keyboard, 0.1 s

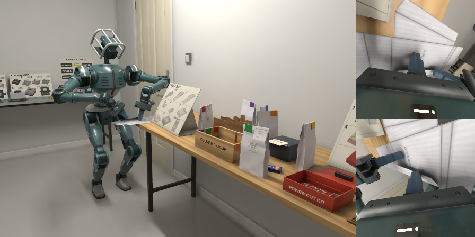R -366 403 1811, 58 70 42, -57 71 -41, 0. L -275 420 1820, -28 94 -20, -77 -34 -54, 0. Base. Camera 435, 0 22 97, 100 0 0

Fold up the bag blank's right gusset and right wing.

R> a7 r10 w1
